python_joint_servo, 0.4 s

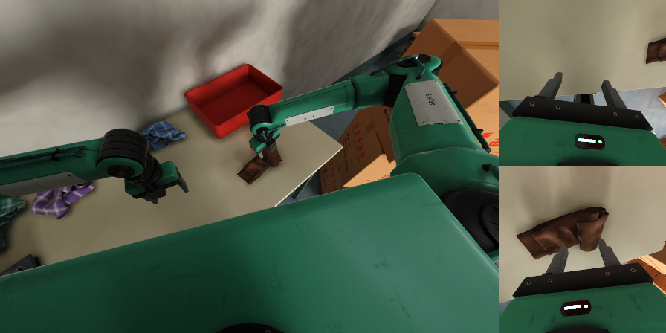R joints 84 38 -109 115 -113 83 56, 501 -188 101, 10 -22 -97, 41 -88 24, 61. L joints 76 49 -86 141 79 -93 101, 350 168 209, -1 0 -100, 15 -99 0, 79. Torso joints 709. Base. Head -14 60. Camera 120 -16 683, 48 -12 -87, -25 -97 0
right.servo_j([1.458, 0.668, -1.900, 1.999, -1.973, 1.449, 0.982])
right.gripper.move(0.061)
left.servo_j([1.323, 0.851, -1.498, 2.468, 1.385, -1.625, 1.759])
left.gripper.move(0.079)
torso.move(0.709)
base.move(0.000, 0.000, 0.000)
head.move(-0.249, 1.049)

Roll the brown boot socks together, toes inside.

right.servo_j([1.431, 0.820, -1.836, 1.941, -1.827, 1.283, 0.745])
right.gripper.move(0.064)
left.servo_j([1.322, 0.852, -1.499, 2.468, 1.385, -1.625, 1.758])
